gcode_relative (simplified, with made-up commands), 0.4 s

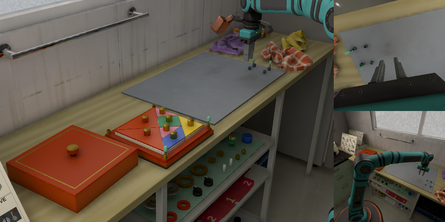R 652 -452 899, 0 1 -100, 1 100 1, 26. Base. Camera -25 1103 1507, 51 -73 -46, -82 -57 1

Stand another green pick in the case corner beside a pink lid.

G91 G1 X15.7 Y-75.5 Z-13.6
